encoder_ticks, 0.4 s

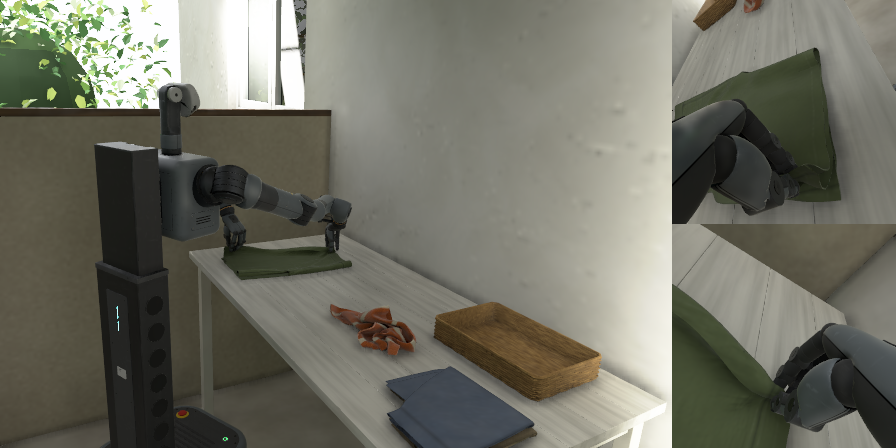R joints 61 26 -50 46 78 -51 -28, 746 -128 842, -1 -1 -100, 69 73 -1, 0, tips 17 42 123, 25 58 124, 6 56 125, -13 51 121. L joints 59 75 -80 120 100 -44 -45, 449 151 850, 0 8 -100, 4 100 8, 0, tips 15 -34 123, 24 -48 124, 6 -48 125, -13 -48 121. Torso joints 665. Base. Camera -1033 -1388 1548, 79 55 -27, 58 -81 4
2737,2346,1478,2568,2937,1470,1725,0,17,42,123,25,58,124,6,56,125,-13,51,121,2719,2899,1143,3419,3191,1548,1533,0,15,-34,123,24,-48,124,6,-48,125,-13,-48,121,665,0,0,2048

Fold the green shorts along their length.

2738,2342,1478,2560,2938,1473,1720,0,22,76,103,23,39,115,6,43,118,-13,51,121,2718,2897,1142,3417,3188,1548,1534,0,22,-73,104,22,-27,113,6,-36,118,-13,-48,121,665,0,0,2048
